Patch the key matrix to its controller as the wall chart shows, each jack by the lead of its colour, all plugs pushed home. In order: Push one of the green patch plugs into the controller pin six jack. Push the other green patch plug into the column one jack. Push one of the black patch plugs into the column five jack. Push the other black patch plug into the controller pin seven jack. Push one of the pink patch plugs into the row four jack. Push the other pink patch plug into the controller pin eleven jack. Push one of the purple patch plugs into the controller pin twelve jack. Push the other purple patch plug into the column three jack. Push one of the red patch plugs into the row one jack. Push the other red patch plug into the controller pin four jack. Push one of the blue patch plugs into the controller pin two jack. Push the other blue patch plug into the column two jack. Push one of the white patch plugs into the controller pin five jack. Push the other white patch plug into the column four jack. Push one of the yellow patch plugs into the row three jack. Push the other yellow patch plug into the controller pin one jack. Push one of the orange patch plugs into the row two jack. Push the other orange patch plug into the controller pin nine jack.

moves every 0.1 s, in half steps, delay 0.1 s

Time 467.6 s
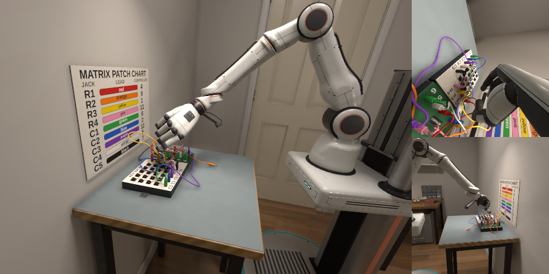C520 R463575424427567515481501402015t524544653i523600663m509562604r486557593l470555584e585458427

R498518501502500520500t500502501i502494494r500500501l500500501
R498522501502500515500t500505500i501491496
R498522501502500512500t500501500i501491499
R496524500502500512500t500499500
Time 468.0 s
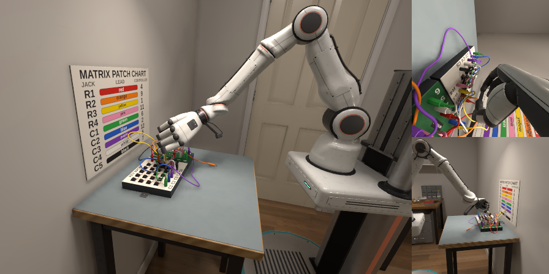C520 R462580424419557516480500402010t524546654i524592657m509562605r486557594l470555585e581460429

R496524500501500511500i501495500
R496526500t500501500i500496500
R495526503t500503500i500497500
R492526502t501507497i501492496m500500498r500500498l501500498
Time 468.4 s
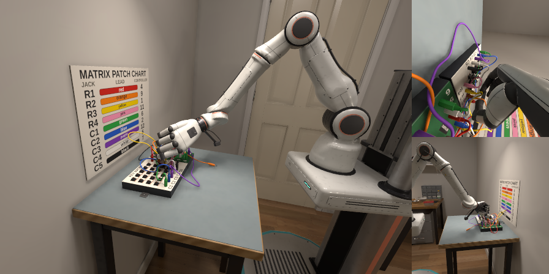C520 R460585425417553517480500402008t524546655i525587657m509562605r486557594l470555585e576465430

R494522501t500501500i500499500m499500500r500501500l501500500
R497514502t500502499i500496499m500500499r500500499l500500499
R497508502t499498502i499503502m500500502r500500501l500500501
Rt500499501
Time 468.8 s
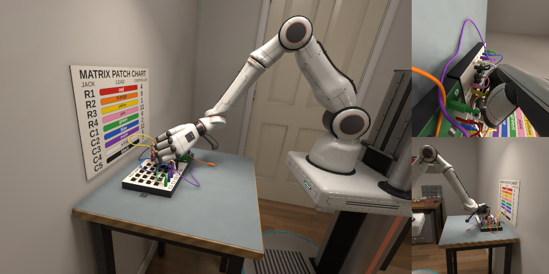C520 R458589425417553517480500402003t524548654i525585656m509562605r486557593l470555584e573467431

hold
hold
R503504501t500503500i500497500
R504506503t500505500i501495500
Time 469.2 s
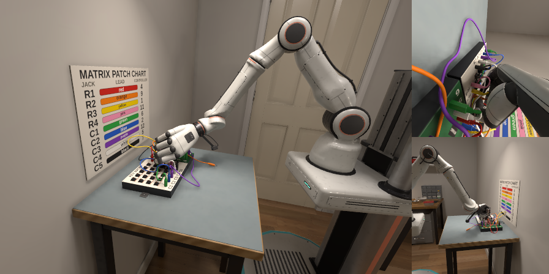C520 R458589425417553517480500402004t524548655i525586657m509562605r486557594l470555585e573467431

Rt500505500
Rt500504500i500495500
R503502501t500503500i500495500
Rt500498500i500495500
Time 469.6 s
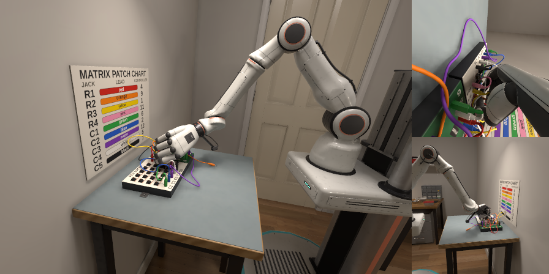C520 R458590425417553517480500402000t524553655i526579657m509562605r486557594l470555585e573468431

Ri500498500
Rt502509496i502491495m500500498r500500498l500500498
Rt503520491i504483490m500500495r500500496l501500496
Rt503524488i504480487r500500496l501501496
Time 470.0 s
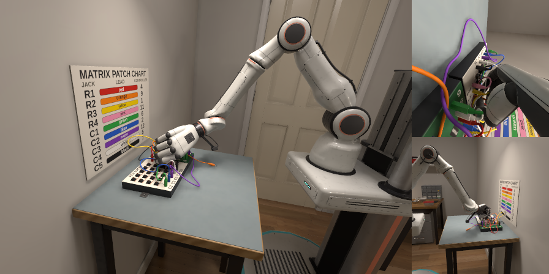C520 R458590425417553517480500402000t524553654i526577657m509562603r486557592l470555583e573468431

R501498502i505479486m500500496r500500496l501501496
R501496502501498502500t504524487i505478486m500500496r500500496l501501496
R499494503t504525486i505477485m500500496r500500496
R499490503t503521489i504480488m500500496r500501496l500501497
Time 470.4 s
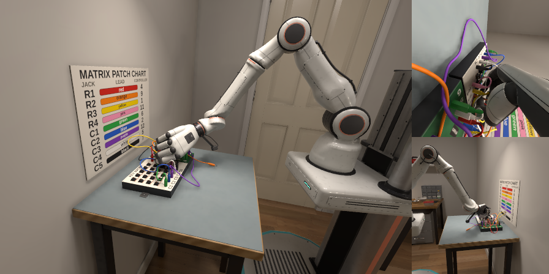C520 R458590425417553516481500402000t524554655i526578657m509563598r486557586l470557578e573468431

R498488501t502517491i503483490m500500496r500501496l500501497
R498486501500500504500t502518490i503482489m500500496r500501496l500501497
Rt502521488i502479486m500500496r499501496l500501497
Rt502523487i499477485m500500496r499501497
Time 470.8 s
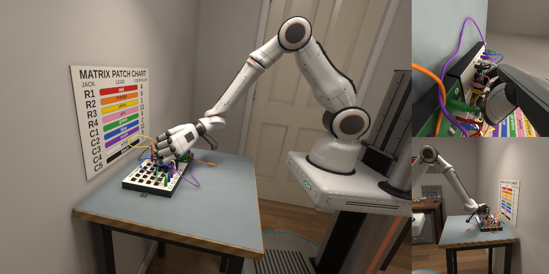C520 R458588425416552516481499402000t524554655i529578658m509563593r486558582l469558574e573467431

Rt504525485i502475483m500501496r499502498l500501498
hold
Rr500502499
R502500499r500502499
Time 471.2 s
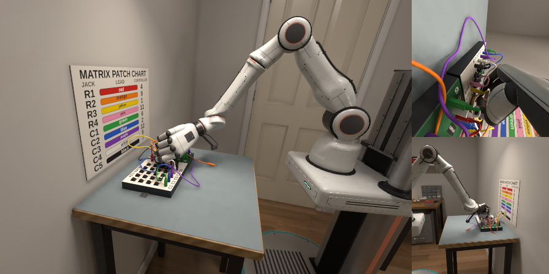C520 R458588425416552516481500402000t523554655i526578658m509564589r486560580l469559572e573467431

R503502501
R504504500501500497500t504524486i505476484
R506506499t504520489i504480487m500500499
Rt504522488i504478486
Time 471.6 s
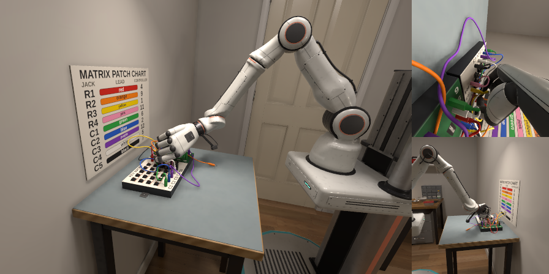C520 R458589425416552517481500402000t523554655i526578658m509564588r486561579l469559572e573467431

Rt505524486i505476484
Rt505525485i505475483m500500501
hold
hold
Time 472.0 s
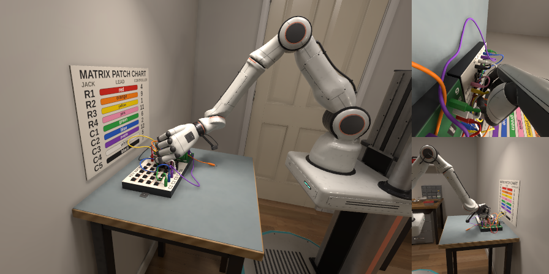C520 R458589425416552516481500402000t523554655i526578658m509564589r486561579l469559572e573467431

R503504501
hold
hold
hold
R503498501t504519490i504480488
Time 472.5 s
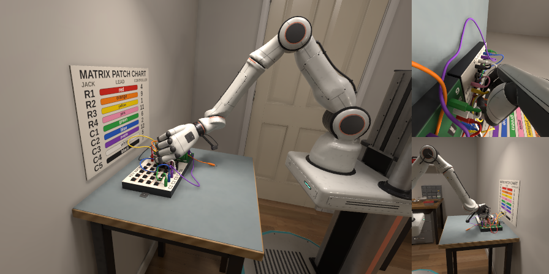C520 R458589425416552516481500402000t523554655i526578658m509564589r486561579l469559572e573467431

R503490501t501507497i501493497
R504474500t500499500i500501500
R507458501t499499500
R510458501501500493500t500498500i500502500
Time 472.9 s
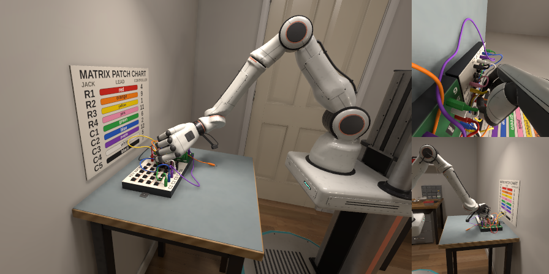C520 R459584425416552516481500402000t523553655i526579658m509564589r486561579l469559572e577464430

R510468501501500486500t500497500i500503500
R505476502502502476500t500494499i499507499m500499502r500499502l500499502
R503482505505502468500t501490500i499510499m500499508l501496504
R501484506506502465500t501486500i498514499m500499508r500497509l500499506
